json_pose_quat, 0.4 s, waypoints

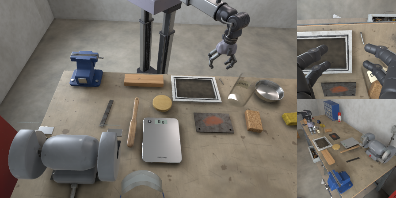R 187 753 129, 1 0 -100, -70 71 -1, 66, tips 18 -41 142, 18 41 142, -18 41 142, -18 -41 143. Camera 1013 1024 796, -45 -42 -78, -72 70 4
{"arm": {"position": [0.187, 0.753, 0.129], "rotation": [0.003, -0.379, 0.925, -0.002], "gripper": 0.066, "thumb": [0.018, -0.041, 0.142], "index": [0.018, 0.041, 0.142], "middle": [-0.018, 0.041, 0.142], "ring": [-0.018, -0.041, 0.143]}}

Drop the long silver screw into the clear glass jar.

{"arm": {"position": [0.137, 0.778, 0.129], "rotation": [-0.001, -0.401, 0.916, 0.000], "index": [0.018, 0.041, 0.143], "middle": [-0.018, 0.041, 0.143]}}
